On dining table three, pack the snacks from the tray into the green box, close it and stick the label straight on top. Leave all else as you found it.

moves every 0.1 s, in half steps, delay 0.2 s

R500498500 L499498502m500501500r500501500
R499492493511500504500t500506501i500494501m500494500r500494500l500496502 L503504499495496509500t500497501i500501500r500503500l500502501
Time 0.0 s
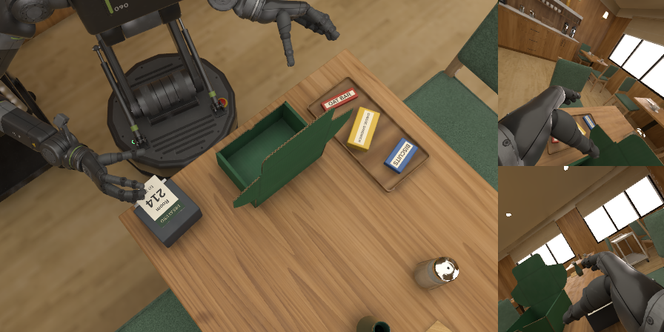C570 R435752341599512510514459410096t515488623i521606624m504606625r487607622l472604602e320762399 L533713396552544427418502443096t515512623i521394624m504394625r487393622l472396602e537658460

R498482478531500511500t500511501i500489501m500488500r500488500l500491504 L506512497488492525500t500489503i500505502m500503501
R494472467545504523500t500511501i500488501m500488500r500488500 L510522494482486540500t500496501i500502501m500502500
R486468460547508535500t500512500i500488500m500488500r500488500 L512524495478482547500t500501500
R476466461533512544500t500512500i500489500m500488500r500488500l501495503 L511526493474480554500
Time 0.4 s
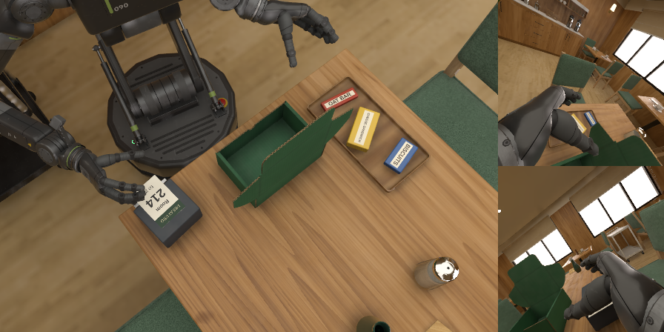C570 R435750338598515511515472405086t515496624i521597626m504598625r487598622l472598605e319759396 L533715396550546426420491441095t515506625i521397625m504396626r488396622l472398603e538660461

R467466465515514550500t500512500i500489500m500488500r500488500l501491503 L511526493470476561500e534542545
R465468473501510551500t500513500i500489500m500488500r500488500l501486503 L509528492468472569500e533544551
R464468475494506552500t500511500i500488500m500488500r500488500l500484501 L509526492466468577500e533552555
R464468478494496547500t500510500i500489500m500489500r500490500l500488500 L506526490465468582500e533560560
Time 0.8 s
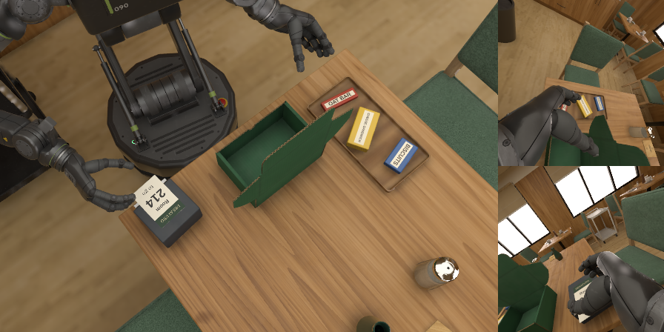C570 R429745330589545508511495401055t515512624i521581626m504582625r487582622l473587609e312734383 L535721394542550424445448435096t515510624i521398625m504396625r488396622l472398603e546669470

R463468479495488545500t500507500i500494500m500495500r500495500l500496500 L506524490463466585500e530566565
R463466479495476545500t500502500i500497500m500497500r500497500l500496500 L503522486464464588500e525566565
R466462479495466545500t500499500 L503520486463464589500
R472460484496460539500t500503499i500497499m500497499 L500520484465466590500
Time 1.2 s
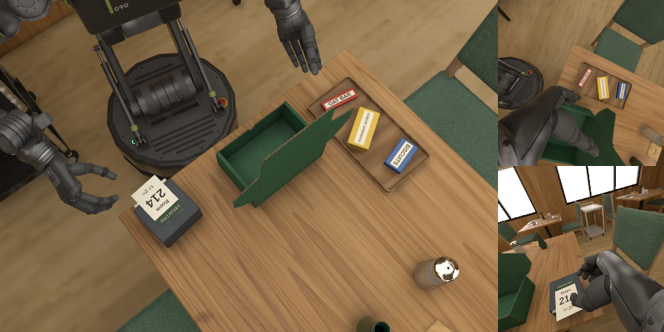C570 R421740325570570511519496402035t515521624i521571626m504572625r488572622l473576609e313724378 L536726391530553421500417445096t515510624i521398625m504396625r488396622l472398603e552681481

R475466491494460531500t500502500i500499500m500499500 L499520486464464592500
R483476497495470520500t500504500i500498500m500499500 L495520484466464593500
Rt500500501i500501500m500501500 L493520484467464591500
R497496501498496503500i500501500 L491522483468464592500
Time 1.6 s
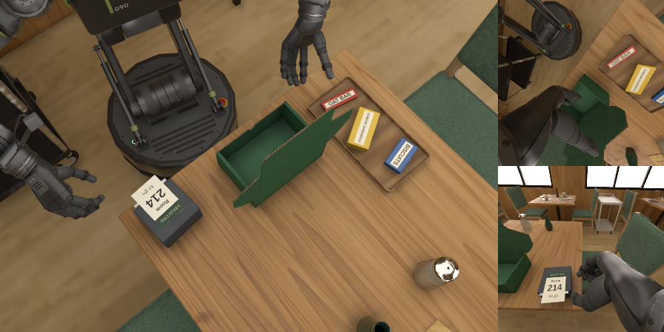C570 R415734323549584523543500410032t515523624i521570625m504570625r488571622l473573609e318724372 L535730387519549415561426472096t515510624i521398625m504396625r487396622l472398603e554695493

R499498502t500499500 L490520485469460591500
L490520490473456588500
L488518493479452589500
L489514496484448590500
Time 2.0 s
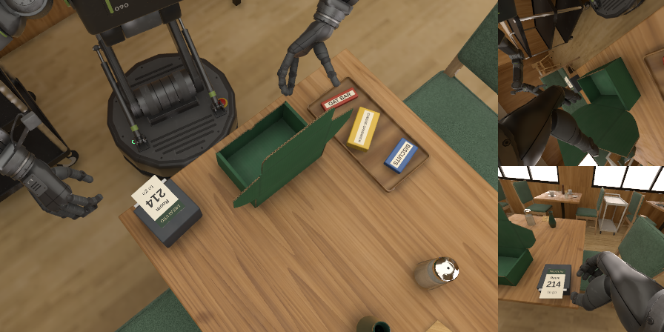C570 R415734323547585524545500411033t515523625i521570625m504571625r488571622l473573609e318724372 L534734384516542411597474505096t515510624i521398625m504396625r487396622l472398603e553705502

L491510500492444587500
L495508502499442587500
L496504502505442585500
L499502502508448576500
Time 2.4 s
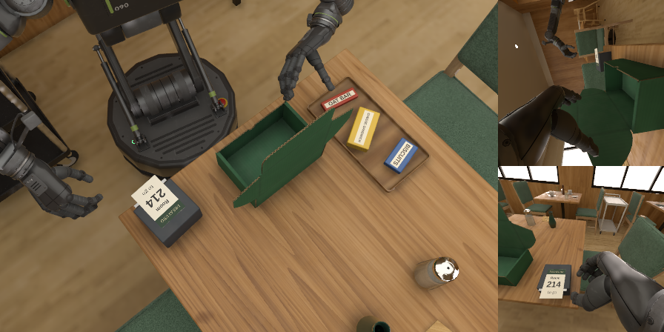C570 R415734323547585523545500411033t515523624i521570625m504571625r488571622l473573609e318724372 L533736383522548415586532540096t515510624i521398625m504396625r487396622l472398603e551709509

L498500503510458559500
L498500503510466547500
L498502503512468544500
L497502501515460555500
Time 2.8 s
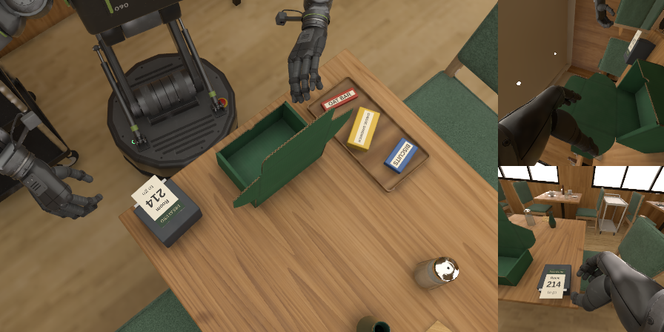C570 R415734323547585523545500410033t515523624i521570625m504571625r488571622l473573609e318724372 L533738384522563426548559565096t515510624i521398625m504396625r488396622l472398603e551710510

L496504500521448569500
L494508499523440577500
L495510502524434576500
L496512502524432571500
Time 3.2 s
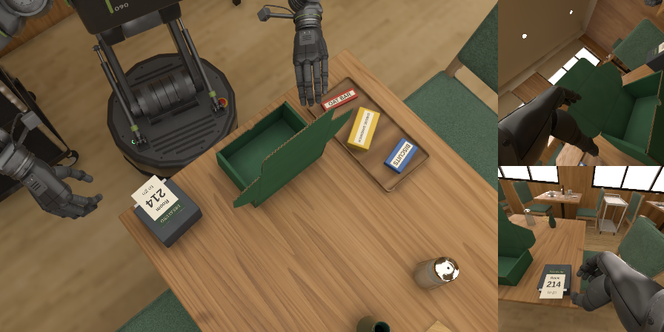C570 R415734323547585523545500410033t515523624i521570625m504571625r488571622l473573609e318724372 L532740384512580441498559580096t515510624i521398625m504396625r487396622l472398603e552709506

L499512506524432564500e518474439
L501512510521438556500e512472442
L503508515519442548500
L502508517516452537500
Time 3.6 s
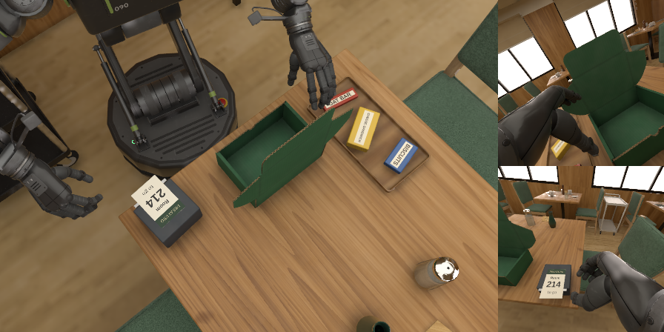C570 R415734323547585523545500410033t515523624i521570625m504571625r488571622l473573609e318724372 L531743386498589455446536576096t515510624i521398625m504396625r487396622l472398603e555706498

L502506517512462527500
L500504512507478516500
L502500505503490506500
L499498502
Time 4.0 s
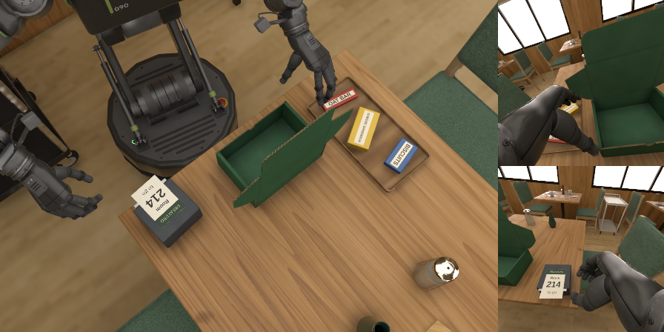C570 R415734323547585523545500410033t515523624i521570625m504571625r488571622l473573609e318724372 L531745389488592462418512557096t515510624i521398625m504396625r488396622l472398603e556702490

hold
L499498502
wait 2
L501496503
R499496502
hold
